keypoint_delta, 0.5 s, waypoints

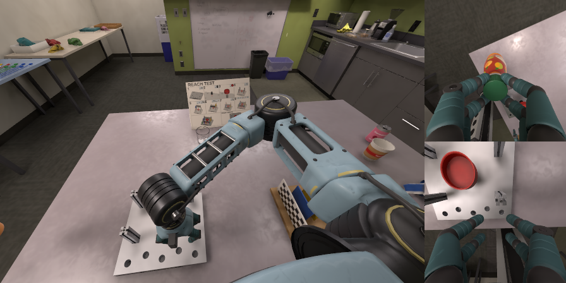R -86 483 122, 0 100 0, 100 0 10, 36, tips 19 -26 131, 19 26 131, -19 26 131, -19 -26 131. L -611 275 109, 0 100 0, 28 0 96, 16, tips 19 16 130, 19 -16 130, -19 -13 130, -19 12 130. Base. Camera 1421, 0 71 71, 100 0 0

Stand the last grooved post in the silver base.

R500499500495500500504500501t500500500i500500500m500499499r500501500 L500498500496500486505500515t499475487i506536476m507528483r507471482 B489519491
